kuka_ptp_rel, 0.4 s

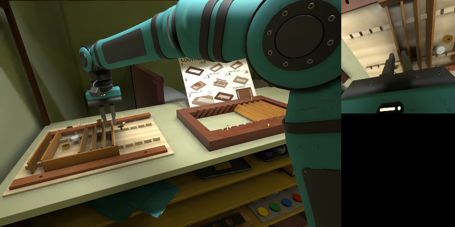R joints -46 14 83 0 82 31, 574 537 90, 0 0 -100, -27 96 0, 20. Base. Camera -43 322 346, 93 -2 -37, -4 -100 -7

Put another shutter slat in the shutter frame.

PTP_REL {A1 0.02, A2 -0.05, A3 0.17, A4 -0.01, A5 -0.12, A6 -0.02}
